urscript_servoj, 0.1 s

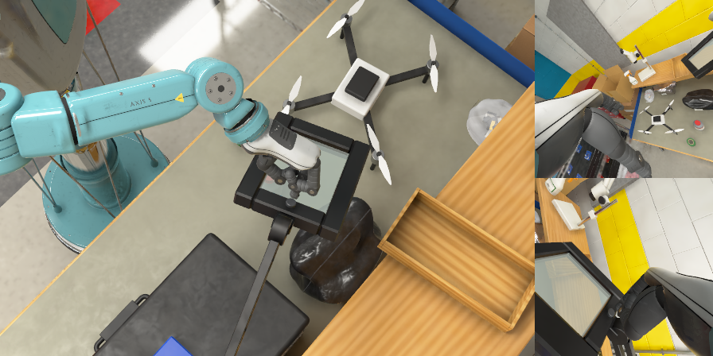R joints -29 131 26 92 75 -60 46, 522 -498 1615, 2 -43 -90, 95 -27 15, 0, tips 21 45 81, 17 48 125, 7 44 74. L joints 142 9 -83 82 104 -101 76, 347 -11 1794, 0 0 -100, -100 0 0, 96, tips 15 12 123, 21 -106 124, 4 -106 125. Torso joints 742. Camera 434 -831 2627, 5 33 -94, 100 -6 3
servoj([-0.5055, 2.2802, 0.4470, 1.5999, 1.3036, -1.0409, 0.7976]) # right
rq_move(255) # right
set_thumb([0.021, 0.045, 0.081]) # right
set_index([0.017, 0.048, 0.125]) # right
set_middle([0.007, 0.044, 0.074]) # right
servoj([2.4858, 0.1606, -1.4549, 1.4384, 1.8185, -1.7593, 1.3188]) # left
rq_move(0) # left
set_thumb([0.015, 0.012, 0.123]) # left
set_index([0.021, -0.106, 0.124]) # left
set_middle([0.004, -0.106, 0.125]) # left
set_torso([0.742])

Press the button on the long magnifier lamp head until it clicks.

servoj([-0.5041, 2.2629, 0.4339, 1.6211, 1.2776, -1.0323, 0.8161]) # right
set_thumb([0.022, 0.045, 0.080]) # right
servoj([2.4861, 0.1613, -1.4547, 1.4393, 1.8187, -1.7595, 1.3192]) # left
